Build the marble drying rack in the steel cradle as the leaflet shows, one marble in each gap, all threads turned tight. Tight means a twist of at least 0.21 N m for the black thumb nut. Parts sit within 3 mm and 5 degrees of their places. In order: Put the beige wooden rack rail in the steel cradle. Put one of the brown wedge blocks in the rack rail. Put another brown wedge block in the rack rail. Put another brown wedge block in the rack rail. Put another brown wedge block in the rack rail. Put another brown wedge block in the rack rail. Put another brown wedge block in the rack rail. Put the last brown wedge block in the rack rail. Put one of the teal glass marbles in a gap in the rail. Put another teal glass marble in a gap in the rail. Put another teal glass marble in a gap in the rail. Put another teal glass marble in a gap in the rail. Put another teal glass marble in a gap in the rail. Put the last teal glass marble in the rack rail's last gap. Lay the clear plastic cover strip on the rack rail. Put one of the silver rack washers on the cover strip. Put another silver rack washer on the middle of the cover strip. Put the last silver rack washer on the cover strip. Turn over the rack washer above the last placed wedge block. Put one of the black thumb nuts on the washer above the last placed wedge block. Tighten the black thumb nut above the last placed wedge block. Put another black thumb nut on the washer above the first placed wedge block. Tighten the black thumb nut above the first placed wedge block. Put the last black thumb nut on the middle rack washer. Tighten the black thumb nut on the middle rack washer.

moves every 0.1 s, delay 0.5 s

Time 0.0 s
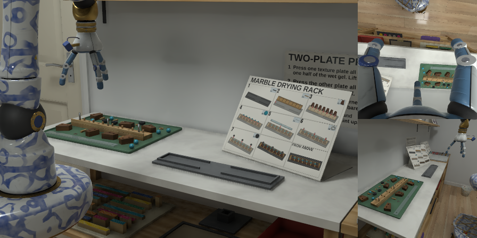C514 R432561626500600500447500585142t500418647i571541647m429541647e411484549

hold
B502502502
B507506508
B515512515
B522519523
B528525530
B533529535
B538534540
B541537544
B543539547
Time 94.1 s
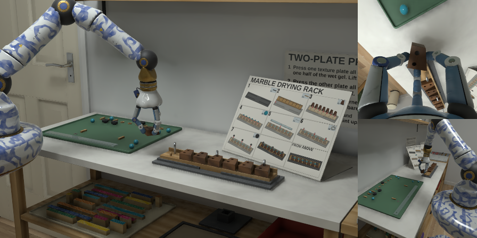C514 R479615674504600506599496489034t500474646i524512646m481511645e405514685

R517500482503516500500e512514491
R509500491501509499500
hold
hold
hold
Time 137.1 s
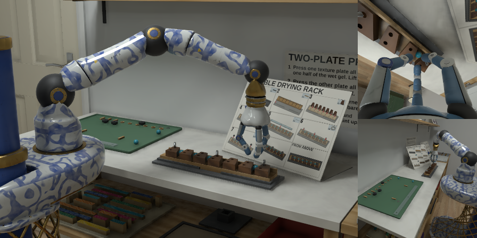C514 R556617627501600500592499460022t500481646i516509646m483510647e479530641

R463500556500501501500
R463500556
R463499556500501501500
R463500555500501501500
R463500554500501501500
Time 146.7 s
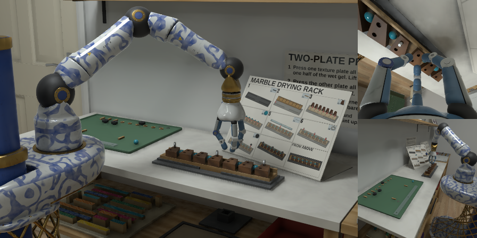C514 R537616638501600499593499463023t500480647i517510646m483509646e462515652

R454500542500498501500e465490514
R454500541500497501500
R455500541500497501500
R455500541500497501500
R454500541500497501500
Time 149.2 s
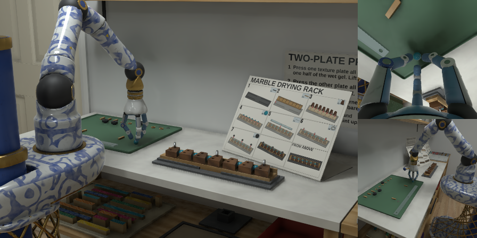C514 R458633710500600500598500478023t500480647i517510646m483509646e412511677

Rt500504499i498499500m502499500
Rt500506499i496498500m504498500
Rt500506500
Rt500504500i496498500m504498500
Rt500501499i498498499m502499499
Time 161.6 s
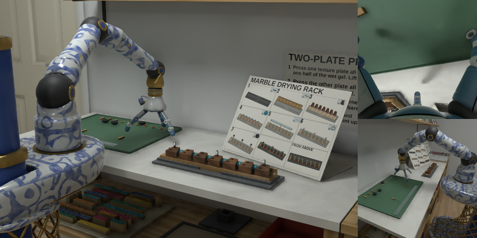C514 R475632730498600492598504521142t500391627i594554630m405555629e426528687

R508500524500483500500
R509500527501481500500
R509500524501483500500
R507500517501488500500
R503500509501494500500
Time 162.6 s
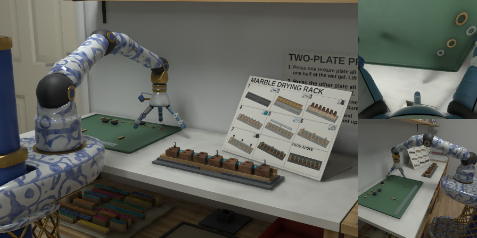C514 R479632744500600491585504553142t500391627i595555629m405555629e433540690

R500510500
R499519500
R499518500
R500512500
R500507499
hold
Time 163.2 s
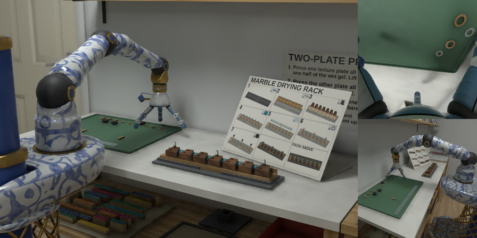C514 R479634744501600491585504553142t500391627i595555629m405555629e433541690

R498503497e495500501
R496502493e493497501
R495502490e494495500
R495501490i498498502e494495500
R495501490
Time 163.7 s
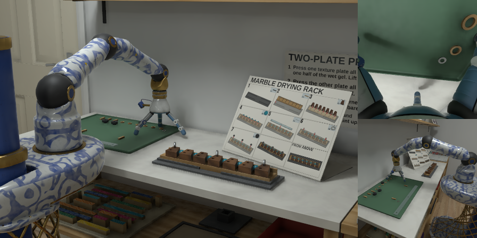C514 R479639744501600492584504553142t500391627i597555628m405555629e433543691

R495501490i497497503
R495501490
R495502490i497496503
R495502490
R495501490
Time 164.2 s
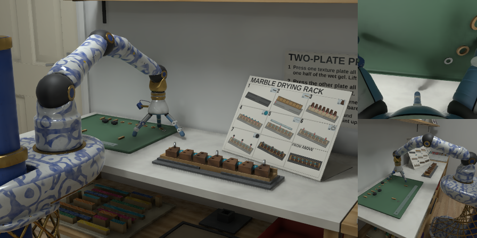C514 R477639740501600493585503553142t500391627i597557627m405555629e430538690

R496498493
R498493497i498497502
R499486499i500498501
R500480499
R500485499i502502498
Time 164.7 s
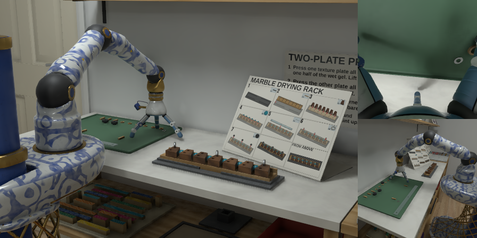C514 R476639736501600493585503553142t500391627i595556628m405555629e428534689

R500494500
Ri501502498
hold
R500499499
R500495500
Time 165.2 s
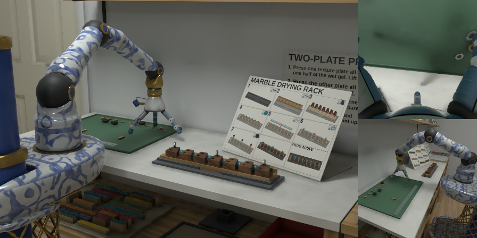C514 R475632735501600491585504553142t500391627i594553630m405555629e427530687

R500491500
R500493500
hold
hold
hold
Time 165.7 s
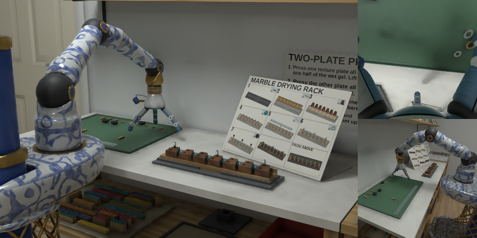C514 R475631735500600491585504553142t500391627i593554630m405555629e427530687

hold
Rt500504504i499499502m503499503
Rt500512510i491495508m510494509
Rt500521516i482490514m519489515
Rt500524516i479488515m521488515
Rm516491510
Rt500509505
hold
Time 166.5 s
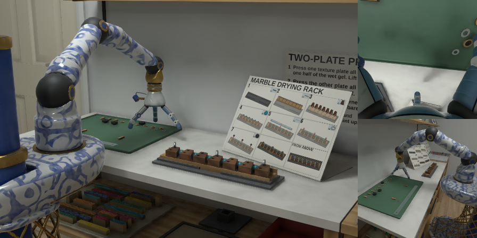C514 R475630735500600491585504553142t500395631i592553632m408553632e427529687

hold
R492499499501489501500t500502499i497498500m503498500
R483499498501477502500t500508499i492495500m508495500
R475499497501467503500t500511500i490494500m511494500
R471499497501461503500t500511500i491495500m510494500
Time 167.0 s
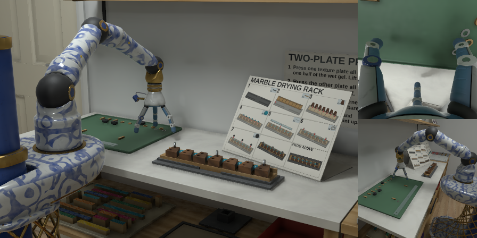C514 R475630735500600491585504553142t500418647i572542646m428542646e427529687

R469498497501458503500t500508500i491495500m510494500
R469498497501458503500t500506500i491495500m510494500
R469499497501458503500t500505500i491495500m510494500e492487492
R469499497500457503500t500506500i491495500m510494500
R468498497500457503500t500507500i491495500m510494500
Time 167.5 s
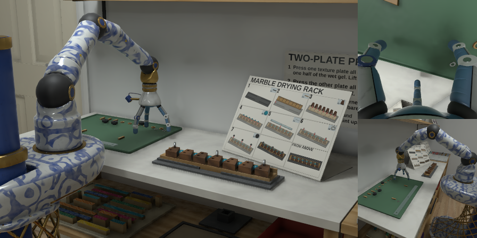C514 R467630734501600493559506581128t500428647i563536647m438536647e424522684

R469498497501458503500t500508500i491494500m510494500
R469498496501457503500t500508500i490494500m511494497
R468498496501457502500t500508500i490494497m511494493
R468499497501458502500t500508500i490494493m510494489
R469499497501458502500t500508500i490494489m509495489
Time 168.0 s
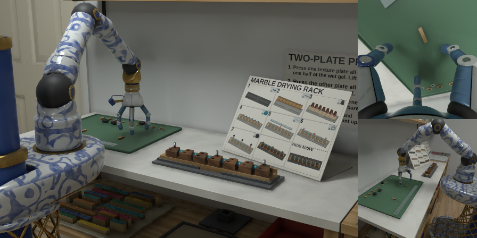C514 R450629732501600494482506598101t500438647i550529647m452527647e420515679

R470498497501457502500t500510496i490495488m503498494
R469499496501458502500t500512491i496498494m503499496
R469499496501458502500t500512489i497499496e495496496
R469498497501457501500t500510492i500500499
R468498497501457501500t500505500i495497497m505497498
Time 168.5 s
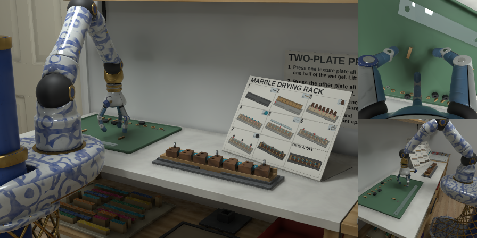C514 R433629731501600496416503555068t500450647i535520643m469518638e419510675

R469499497501457501500t500499500i499499499m500499500
R469499496501458501500t500501496
R470499496501459501500t500501497i499500500m500499500
R476499498501467501500t500502499i497498499m504498499
R483499498500476500500t500501498i501501500m499501500
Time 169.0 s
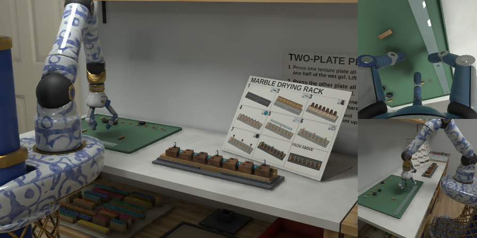C514 R416628729501600498403500477048t500467636i527516633m473516633e417507672

R490499499500487500500t500501498
hold
hold
hold
R501509500
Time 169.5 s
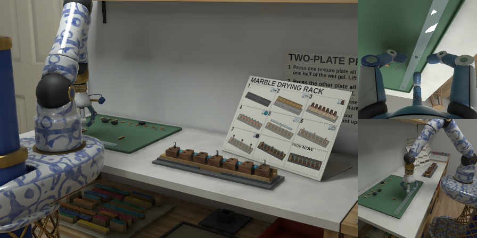C514 R400627727501600500444500417042t500469634i524514632m476514632e416507672

R501518500
R501522501
R501520500
R500517500
R500514500
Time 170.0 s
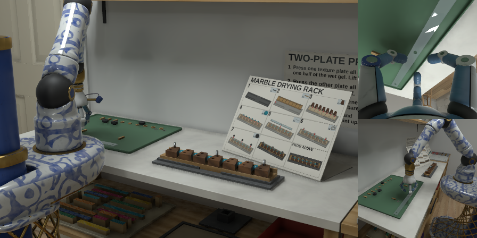C514 R399629727500600500447500415046t500469632i526516632m473515632e417508673

R500508500
hold
hold
hold
Rt500501500i498499500m502499500
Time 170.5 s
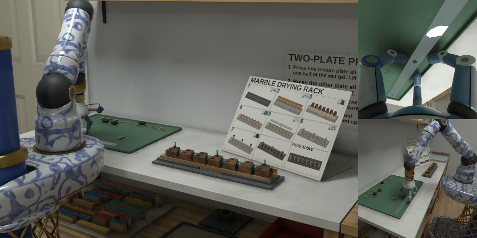C514 R400639727500600500447500415046t500469632i526516632m473515632e416514678

Rt500503500i496498500m504498500
hold
Rt500505500i497498500m504498500
Rt500505500i497497500m504498500
Rt500501500i499499500m501499500
Rt500502499i497498499m503498498
Rt500503498i494496497m506496497
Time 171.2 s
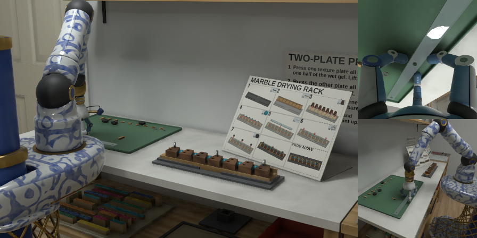C514 R400640727500600500447500415040t500471632i524514632m476514632e416514679

R500499500t500505497i493496496m506496496
R500494500t500505498i494496497m506496497
R501488501t500506498i496495498m504496498
R503486504
R506487509500499500500i497496498
R510492516i498497499
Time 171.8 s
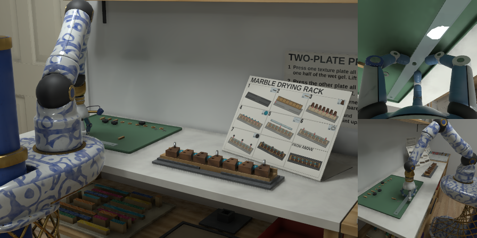C514 R400640727500600500447500415032t500475632i520513631m480513631e416514678

R514497522t500505497i500497499m500497499
R516500525t500504498i501498500m499498500e506512510
R515501524t500503498i502499501m498499501e505513510
R513503521t500502498i503499501m497499501e505513509
R511506516t500502499
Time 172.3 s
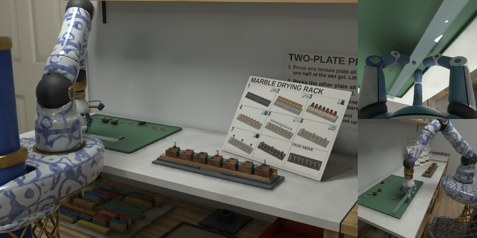C514 R401634730500600500448500415028t500475633i516512630m483512630e418512677

R506508509t500501499i503499501m497500501
R502508503m499499500
Rt500502499i500499500m500499500
Rt500503499i498499499m502498499
Rt500504499i496498498m504497498
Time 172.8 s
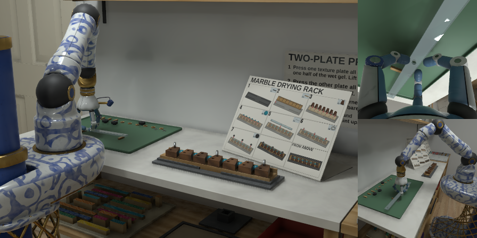C514 R409635743500600499448499415030t500475633i518512631m482512631e422520682

hold
R500501500t500503499m503498498
Rt500501500i500499500m500499500
Rt500499500i502500501m498500501
Rt500498500i503501501m497501501
Rt500497500i504501500m496501500
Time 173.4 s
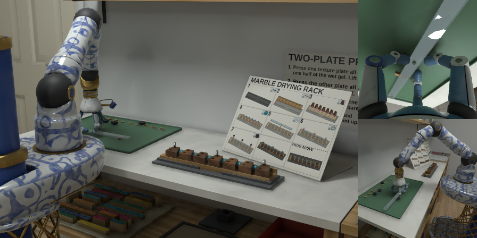C514 R410637744501600500448500415030t500475632i517512631m482513631e422521683

Rt500497500i504502500m496502500
Rt500495500i506503500m494503500
hold
Ri504501501m496501501
Ri503500501
R500501500
R499502500t500501500m499500500
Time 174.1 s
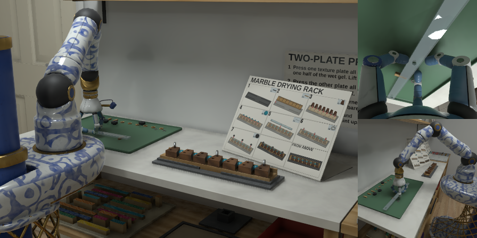C514 R410637744501600500448500415039t500471632i522514632m478515632e422521683

R499504500
R500505500
R500504500
R500502500
hold
hold
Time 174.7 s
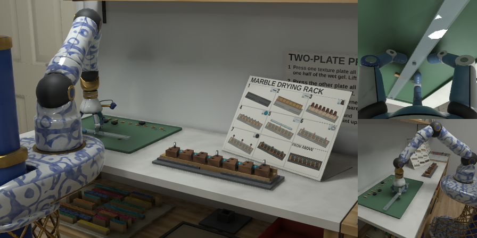C514 R410638744501600500448500415046t500469632i527515633m474516633e422522684

Rt500501501i497499500m502498500
Rt500503501i495497500m504497500
Rt500503500
Rt500506500i496497500m504498500
Rt500501500i499499500m501500500
Rt500503499i497498498m503498498
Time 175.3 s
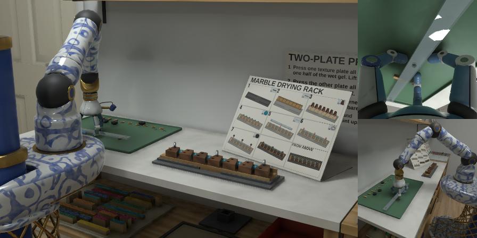C514 R410640744501600500448500415045t500470632i526515633m473515633e422523684

Rt500504497i494496496m506496496
Rt500506497i493496496m507496496
R500499499m505496498
R500496499t500506498i495496498
R500492500m504496499
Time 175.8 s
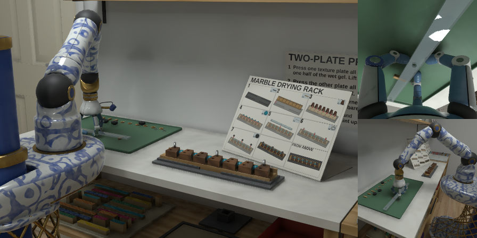C514 R410640744501600500448500415035t500473633i521512632m478513632e422523684

R500490500i496496498m504496498
R500489500
R500488500i498497498m502497498
R500488500t500505497i499497499m501498499
R500493499t500504498i500497500m500498500
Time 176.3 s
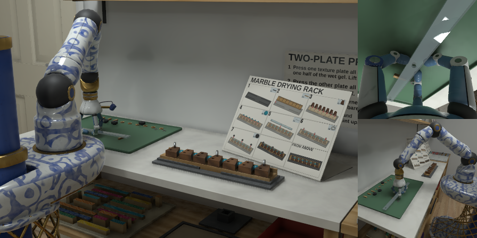C514 R410638744501600500448500415030t500474633i517512631m482512631e422522684

hold
R500499500i500498500m500498500
Rt500503498
R502499499500502500500t500503499m499499500
R511498491500508500500i501498500
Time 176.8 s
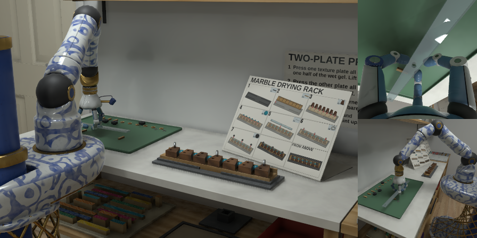C514 R410633744501600500448500415030t500474633i517512631m482512631e422519682

R521497482500515500500t500503499
R531495474500523500500i500498499
R537495469500528500500
R540494466499530500500m500498499
R540494466499530500500
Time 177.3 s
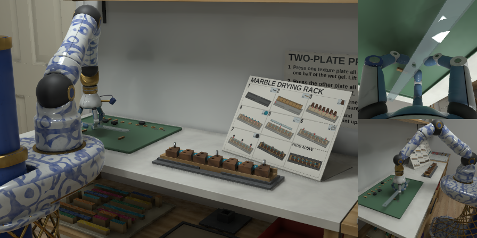C514 R412632742501600500443500418031t500474633i518512632m481512632e422517681

R540494467499529500500t500504498i499498499m501498499
R540494466499529500500e506486481
R540494466499530500500
R540495467499530499500
R541495466499530499500
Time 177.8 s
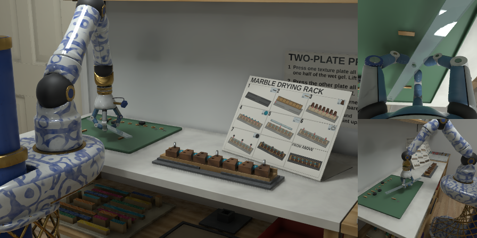C514 R433630724500600500408500460031t500474633i518512631m481512631e428508670

R540494466499530500500
R540494467500529500500
R540495467500529499500
R539494466499530499500
R539494466499530500500
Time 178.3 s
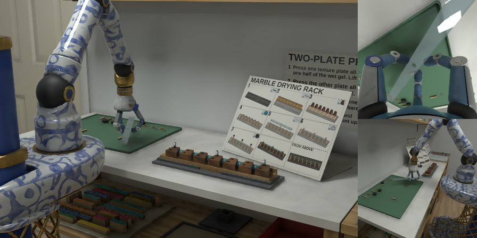C514 R453627708500600500401500510031t500474633i518512631m482512631e433501660

R540495467499529500500
R541495467500529499500
R540494467500530499500
R540494466499530500500
R540495466499530500500e512504496
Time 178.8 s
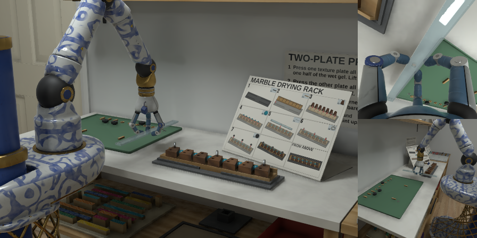C514 R477624687500600500425500567031t500474633i518512631m482512631e439498651

R539495467500529499500e512505497
R540494467500530499500
R540494466500530499500
R540495466500529500500
R540495466500530500500
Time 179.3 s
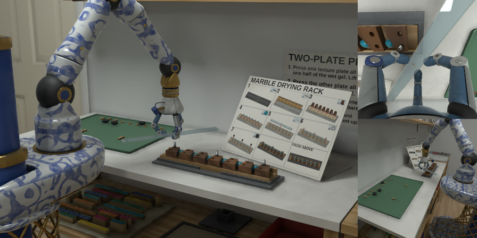C514 R499621669500600499473501596031t500474633i518512631m482512631e446499647

R540497467499530499500
R538501468499528499500
R529510475500521499500
R519517484500514499500
R509513493500507499500
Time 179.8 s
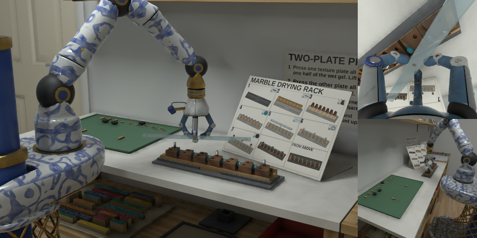C514 R521618651500600499529501596031t500474633i518512631m482512631e456504644

hold
hold
hold
R499501501
R498502502499500499500
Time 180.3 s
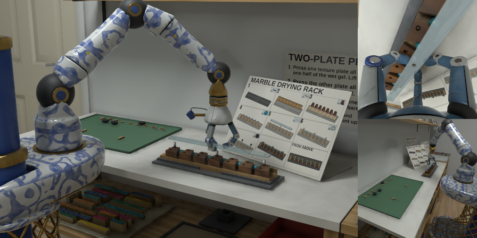C514 R532623641500600499555501584031t500474633i518512631m482512631e466513642

R499502501
R499502500
R500503500
R500503500
R500504500
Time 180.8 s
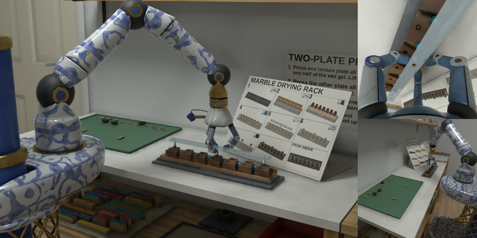C514 R532624642502600498555501584031t500474633i518512631m482512631e465513643

R500504500
hold
hold
hold
R499503500
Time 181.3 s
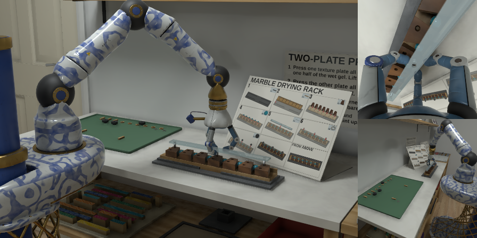C514 R532626642502600498555501584031t500474633i518512631m482512631e466513643

R499506500
R500504500
hold
hold
Rt500503498
R500500500t500501500i500499500m500499500
